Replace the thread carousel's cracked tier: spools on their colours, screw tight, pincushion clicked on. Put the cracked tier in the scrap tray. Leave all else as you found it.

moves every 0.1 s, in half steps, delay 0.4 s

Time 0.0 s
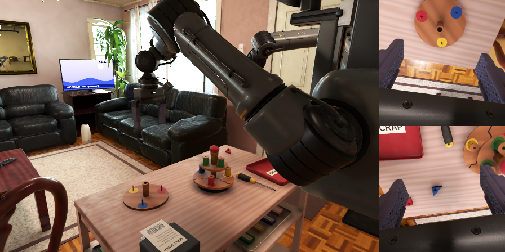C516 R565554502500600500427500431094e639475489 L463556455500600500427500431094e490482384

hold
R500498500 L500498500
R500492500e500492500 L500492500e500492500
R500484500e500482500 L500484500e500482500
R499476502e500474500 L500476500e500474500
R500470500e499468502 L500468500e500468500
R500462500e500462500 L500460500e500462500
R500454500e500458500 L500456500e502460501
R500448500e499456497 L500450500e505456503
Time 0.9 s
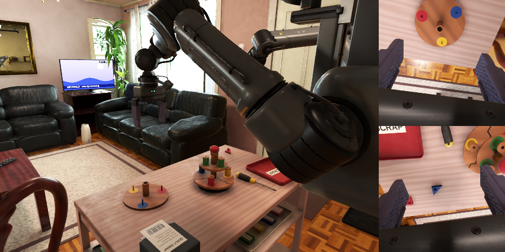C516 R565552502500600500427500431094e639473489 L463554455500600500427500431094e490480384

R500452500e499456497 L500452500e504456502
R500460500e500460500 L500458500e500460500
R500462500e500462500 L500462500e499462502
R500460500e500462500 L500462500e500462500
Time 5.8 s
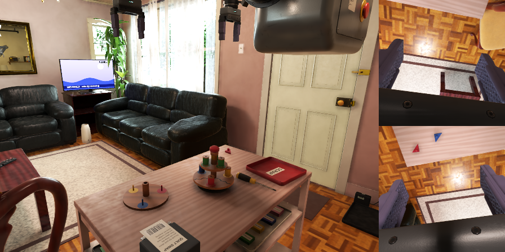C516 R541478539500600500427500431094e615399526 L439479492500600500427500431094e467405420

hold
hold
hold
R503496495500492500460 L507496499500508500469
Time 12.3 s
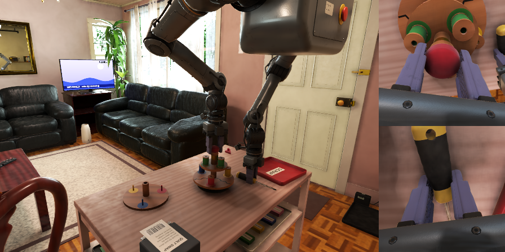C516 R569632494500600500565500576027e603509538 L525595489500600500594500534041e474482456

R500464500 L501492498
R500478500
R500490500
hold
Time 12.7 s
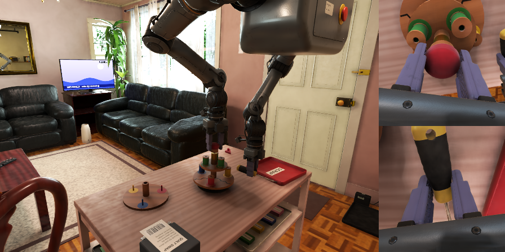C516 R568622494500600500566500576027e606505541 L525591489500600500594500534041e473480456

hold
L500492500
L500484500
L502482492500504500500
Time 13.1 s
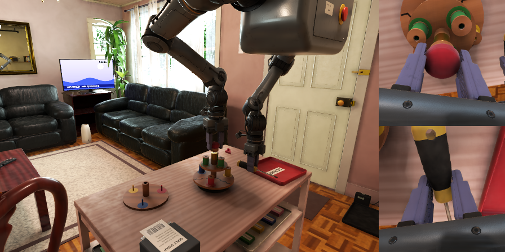C516 R569618494500600500565500576027e607502543 L525590489500600500594500534041e473480456

L507486479500510500500
L515498458500518500500
R500498500 L522512439498526499500
R494490499502496505500 L527534422498532499500
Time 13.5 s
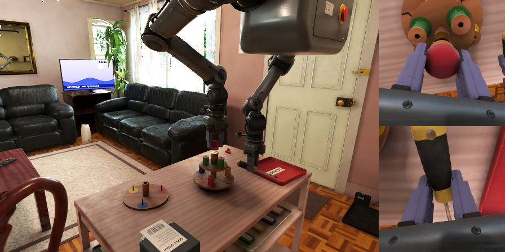C516 R568618494500600500565500576027e607502543 L525588488500600500594500534041e472479456

R483476499504492515500 L529554414498536499500
R470458497504486529500 L532566411500538500500e508566477
R457440498506480538500e556464513 L532572413500536500500e505590460
R447430495509474548500e581474502 L529572419498532499500e506588454
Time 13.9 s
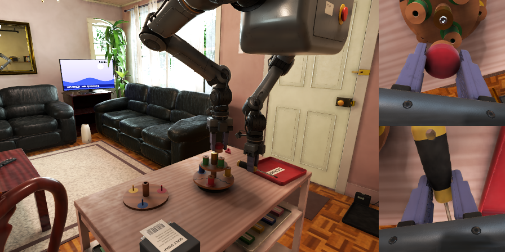C516 R568618494499600500565500576027e607502543 L529589478500600500598500518041e471478456

R441428495510472553500e592488488 L524570430500530500500e507584448
R437424497511472558500e591498476 L520570448500524500500e507580442
R435418498512470561500e576502474 L512572464500516500500e510572441
R436414499515470562500 L506572483e510562445
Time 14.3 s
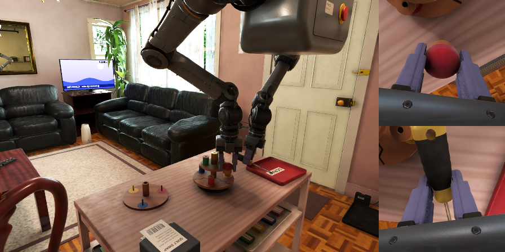C516 R560607493476597503553511584027e615497545 L536604458500600499599500490041e473492451

R435412496514470564500 L501570494500502500500e516548457
R437414493513468563500 L498556499e515536467
R441414490512468561500 L500540500e509528471
R443416489512468561500 L500522500e505516480
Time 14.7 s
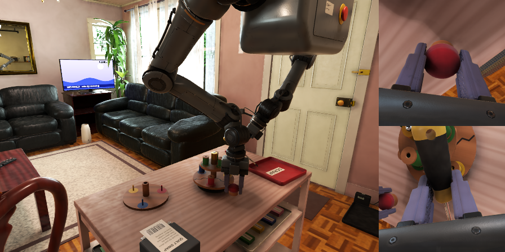C516 R547590492438578500526521594027e633495541 L539620448500600498597500474041e475510439

R445422490511468558500 L499508502500500500518
R453444491510472551500 L499504502
R462464491508478544500
R475480493505486531500
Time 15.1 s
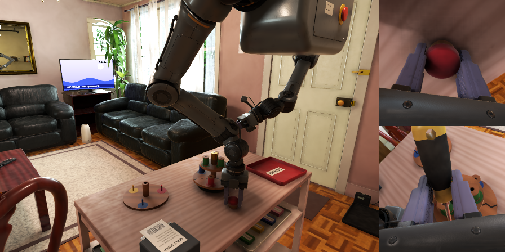C516 R533571490410542487494516599027e636494541 L539631447500600498597500474041e478519431

R486492496501492516500
R496498500501496507500
hold
hold
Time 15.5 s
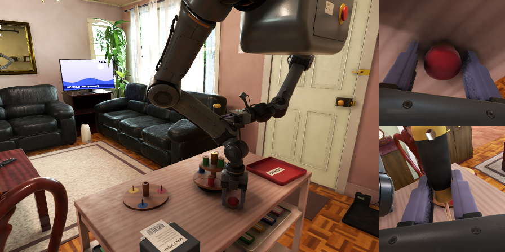C516 R524560488405510471471502596027e630497541 L539632448499600498597500474059e479520430

hold
L500490500
L500476500
L500452500
L500430500
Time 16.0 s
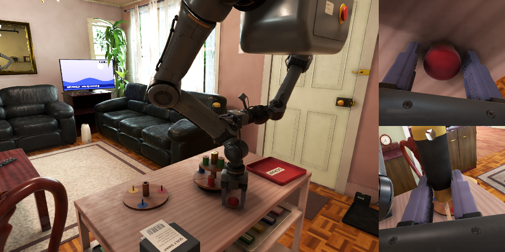C516 R523560488405505469469500595027e628499541 L539632448500600498597500474059e479520430

L499416502
L499412502500500500493
L500412500
L500412500500500500500e487464529
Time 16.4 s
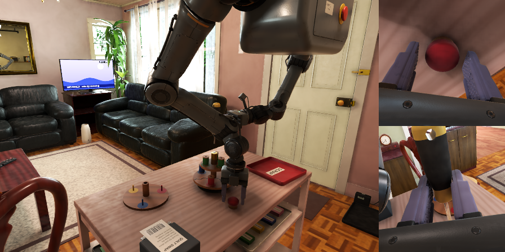C516 R523560488405505469469500595027e628499541 L539626447500600498597500474059e476518430

L502410501e491440558
L501410503e498416576
R500500500 L500410500e502400580
L498410499e508390577
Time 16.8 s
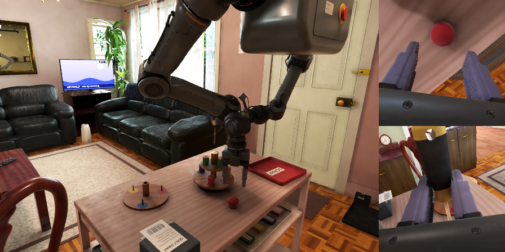C516 R523560488405505469469500595027e628499541 L539607448500600499597500474059e471513432

L499410497e515380571
L500410500e516382556
L497412505500510500500e516380541
L496412514500522500500e509390524
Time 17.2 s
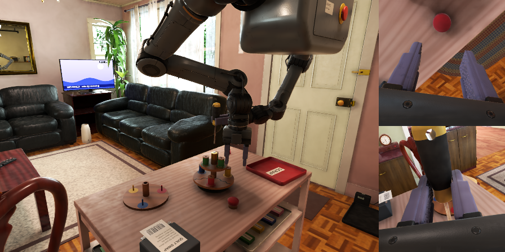C516 R523560488405505469469500595027e628499541 L539587448500600499597500474052e469495446

L490412531498546499500e492404503
L483412545498572499500
L478412561500592500500
L477414569500606500500
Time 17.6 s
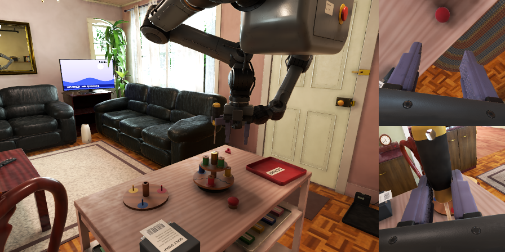C516 R523560488405505469469500595027e628499541 L539567448500600500596500471052e473469459

R500500500 L475428572500610500500e494398475
L476446570500608500500e504406478
L476468570500608500500e505442485
L477486569499608497500e504470491
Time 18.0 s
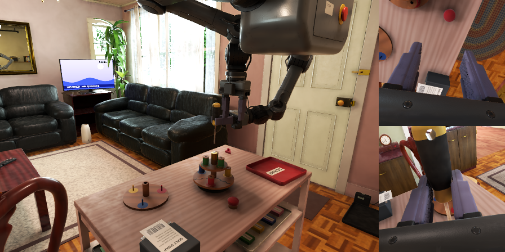C516 R523560488405505469469500595027e628499541 L536547457499600499570500428052e469448458

L476498566499602497500
L478508561500596500500
L484510550502578501500
L488510534503554499500
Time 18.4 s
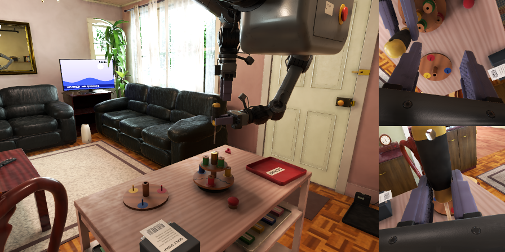C516 R523560488405505469469500595027e628499541 L530535473499600500493500400052e469430453

L492508518500530500500
hold
L500500500500502500500
hold
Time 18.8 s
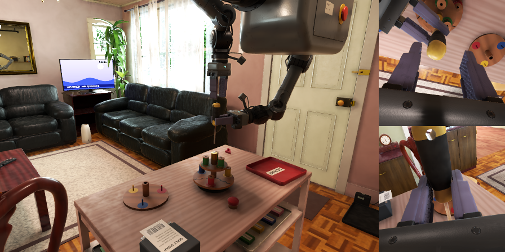C516 R523560488405505469469500595027e628499541 L526535486500600500430500428052e472427453

hold
L500506500
L501518498502500501500
L501534498
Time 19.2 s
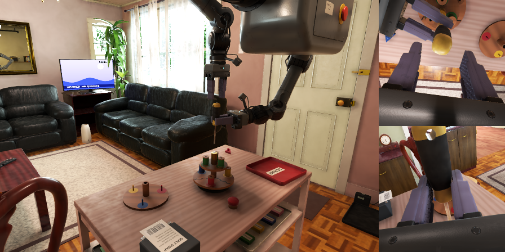C516 R523560488405505469469500595027e628499541 L525536489500600500421500439052e473427454

L501550498
L500558500
L500558500
L500546500
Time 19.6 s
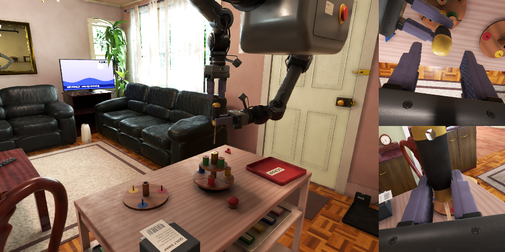C516 R523560488405505469469500595027e628499541 L525538489500600500421500438052e473428454

L498530499
L500514500
L500504500
hold
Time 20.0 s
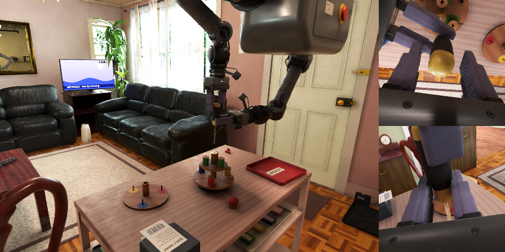C516 R523560488405505469469500595027e628499541 L525550488500600500421500439052e474436458

L500500500500500500469
hold
hold
hold
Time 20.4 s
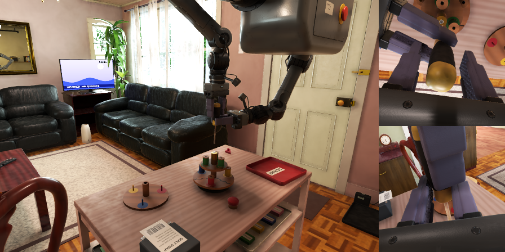C516 R523560488405505469469500595027e628499541 L525554488500600501421500439052e474439459

hold
hold
hold
hold
R500500500500502500520
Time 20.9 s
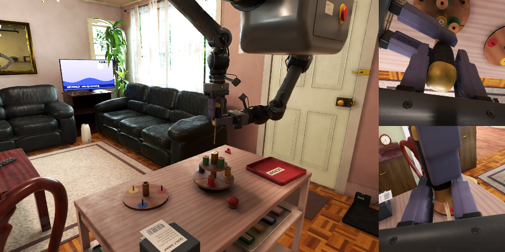C516 R523560488405505469469500595027e628499541 L525554488500600501421500439029e474439459

L500500500500498500490
hold
hold
hold
hold
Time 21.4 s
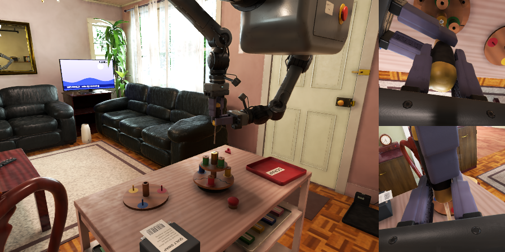C516 R523560488405505469469500595027e628499541 L525554488500600501421500439028e474439459

R502500501
R509500504
R521500507
R536498512
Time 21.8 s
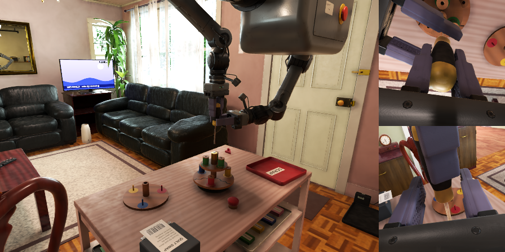C516 R523560488405505469469500595047e628499541 L525554488500600501421500438028e474439459

R548502516501500498500
R546520515501500494500
R534542512502498492500
R521566507503498488500
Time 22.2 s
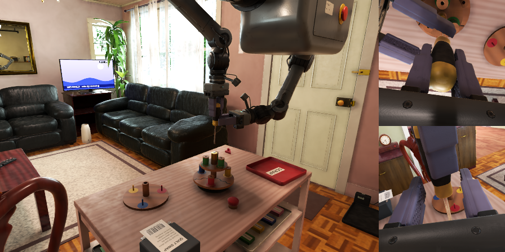C516 R526559489405505469469500595047e630498541 L525554488500600501421500438028e474439459

R512582503506500483500
R508590502507500481500e475528493
R507584503506500483500e473528492
R505562503504500486500e481522493
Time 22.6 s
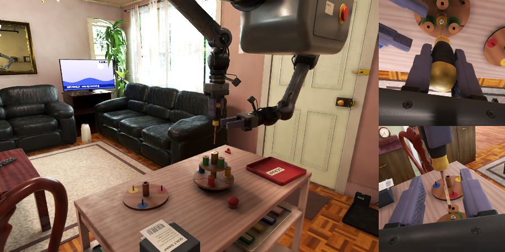C516 R535566492406510469468500595047e635496540 L525554488500600501421500438028e474439459

R504538502
R501518503502500496500
R500504500
hold
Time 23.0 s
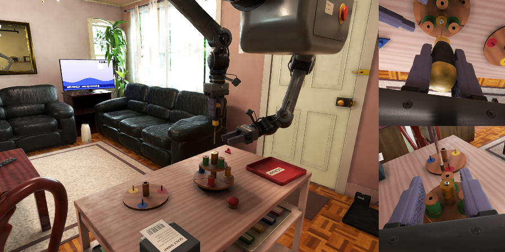C516 R537584492408523469468500595047e631502538 L525554488500600501421500438028e474439459

hold
hold
hold
L499506502
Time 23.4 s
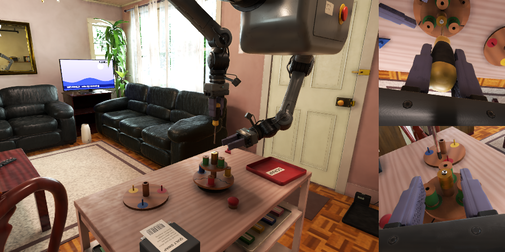C516 R537588493408526469468500595047e629504538 L525554488500600501421500438028e474439459

L499512502
L501522503501500498500
L501528503501498498500
L500526500500484500500
L500520500500462500500
L500512500502434501500
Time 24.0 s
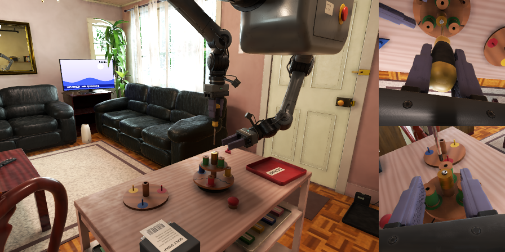C516 R537588493408526469468500595047e629503538 L525556489500600501421500438028e474440459

L498510499502410501500
L498508499500408500500
L498508499500420500500
L498508499500446500500
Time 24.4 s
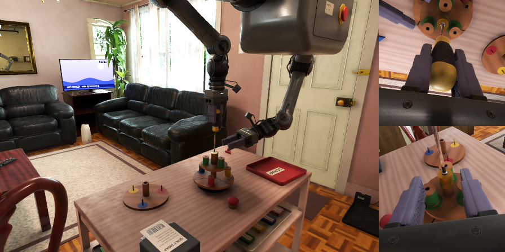C516 R537588493408526469468500595047e629503538 L525561489500600501431501428028e474445460

L498508499500474500500
hold
hold
L500508500502484501500
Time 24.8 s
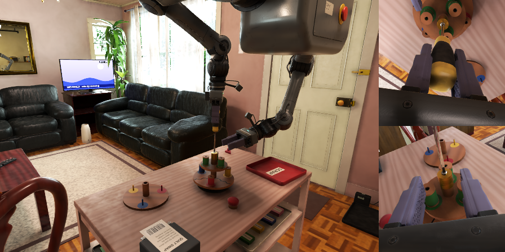C516 R537588493408526469468500595047e629503538 L525561489499600501488501401028e471451459

L500508500502462501500
L498508499500434500500
L498508499500408500500
L498508499502394501500
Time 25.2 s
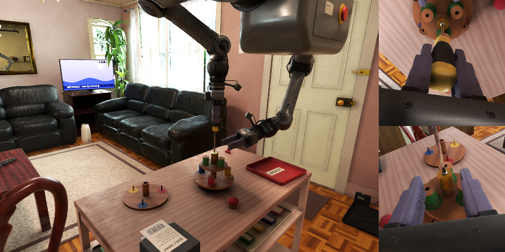C516 R537588493408526469468500595047e629503538 L525561489500600500500500400028e470452459

L498508499502390501500e494532495
L497508501500386500500e491534491
L497510501500386500500e495516496
L498510499502386501500e500506500
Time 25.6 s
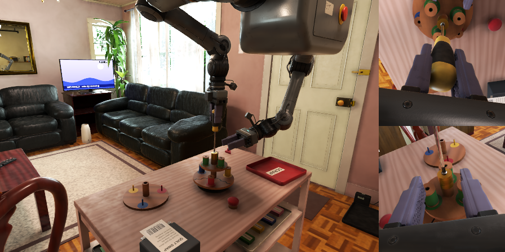C516 R537588493408526469468500595047e629503538 L525561489499600500546500411028e469457458

L499510497502386501500e500504500
L499510497502386501500e500508500
L501510498500386500500e500504500
L501510498500386500500e495508496
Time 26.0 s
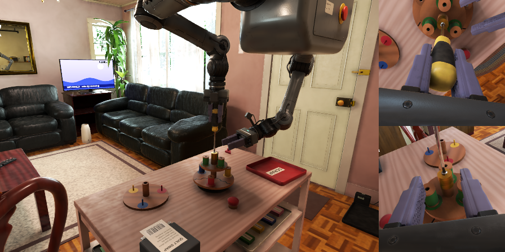C516 R537588493408526469468500595047e629503538 L524561489499600499597500476028e468462457

L501510498500386500500e497514497
L501510498501388498500e494508495
L501510498503386499500e494512495
L503510499502386501500e494504495
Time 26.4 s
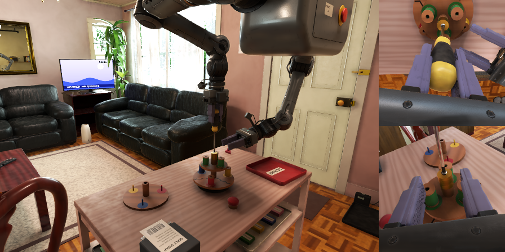C516 R537588493408526469468500595047e630504538 L524561489500600499581501559028e467462457

L502510501502386501500e497512497
L502510501503386499500e495508496
L500510500503386499500e494508495
L500510500504386500500e495510496
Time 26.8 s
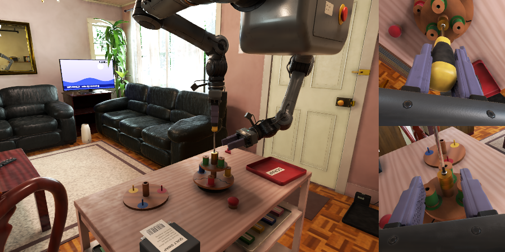C516 R537588493408526469468500595047e629504538 L524561489501600498508502600028e466463456

L500510500504388502500e495510496
L499510502502400501500e497514497
L499508502502416501500e494522493
L497504501502446501500e497512497
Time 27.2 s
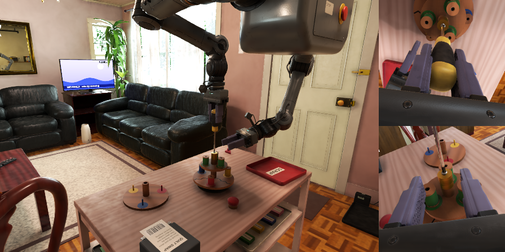C516 R537588493408526469468500595047e629503538 L525561489501600498429502571028e466463455

L497500501502476501500
L497494501502502501500
L497490501502526501500
L497492501502560501500
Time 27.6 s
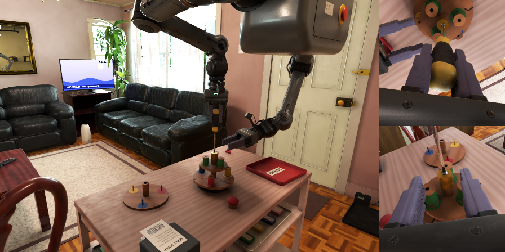C516 R537588493408526469468500595047e629503538 L525561489501600500400501503028e465466455

L500498500500588500500
L500500500500604500500
L499498502500610500500e511466510
L500500500500612500500
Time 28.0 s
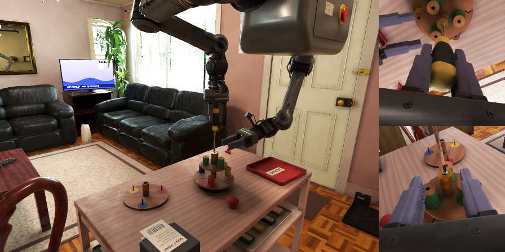C516 R537588493408526469468500595047e629503538 L525560489501600501400501502028e465465454

L500500500502612501500
L500500500500612500500
L500498500500612500500
L499498502500612500500
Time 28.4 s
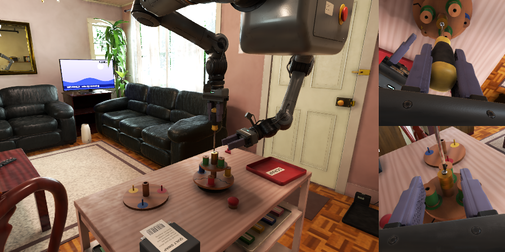C516 R537588493408526469468500595047e629503538 L524560489502600500429501570028e466459456

L500500500500614500500
L499500502500614500500
L499500502500612500500e526460510
L502500501500612500500
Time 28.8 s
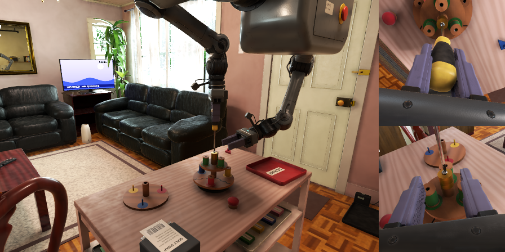C516 R537588493408526469468500595047e629503538 L524560489501600499506501600028e469452458

L502498501500612500500e515478505
L500498500500612500500e502494501
L500500500500612500500e500500500
L502500501500614500500e500500500
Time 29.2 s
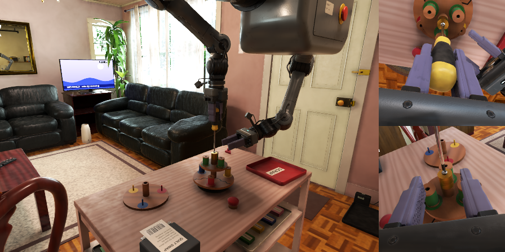C516 R537588493408526469468500595047e629503538 L524560489500600499580501559028e474445460

L502500501500614500500e498498499
L500500500500612500500e496500498
L501500498500610500500e498496499
L501500498500602500500e496500498
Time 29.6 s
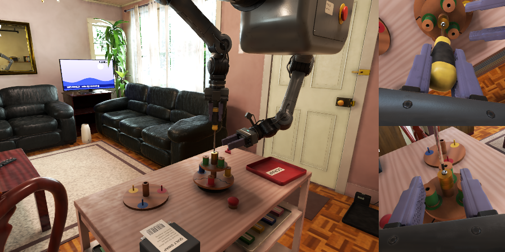C516 R537588493408526469468500595047e629503538 L524560489499600499598501478028e476442461

L500500500500588500500e496500498
L500500500498558499500
L500498500500530500500
L500500500500512500500
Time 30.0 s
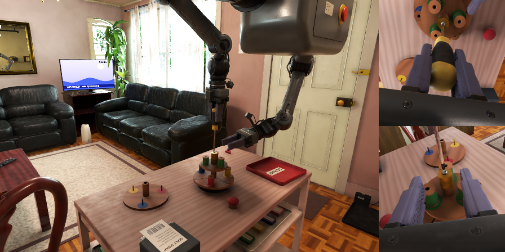C516 R537588493408526469468500595047e629503538 L525560489499600501547501412028e476442461

hold
hold
hold
hold
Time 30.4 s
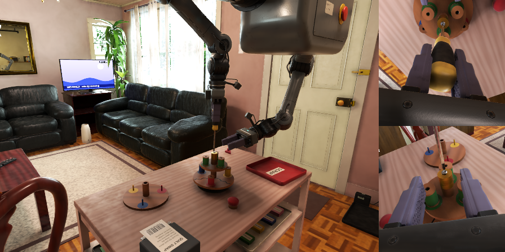C516 R537588493408526469468500595047e629503538 L525560489499600501502501400028e476441461

L502502501
L502510501500496500500
L500514500500488500500
L498510499500462500500
L498508499500434500500
L498508499500410500500
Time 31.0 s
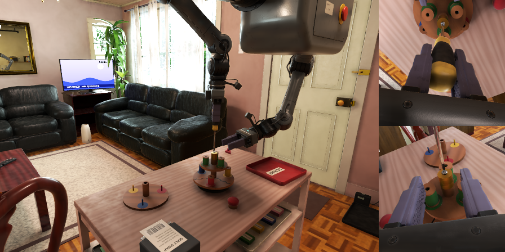C516 R537588493408526469468500595047e629503538 L525560489499600501500501400028e476442461

L498508499500394500500
L498508499500388500500
L498508499500386500500
L498508499500386500500
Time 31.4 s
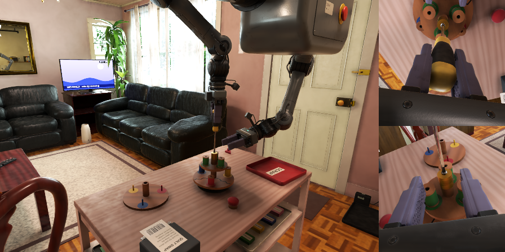C516 R537588493408526469468500595047e629503538 L525561489499600500528501404028e475445461

L499508497501386498500e483536490
L499508497501386498500
L501508498501386498500
L500508500500386500500
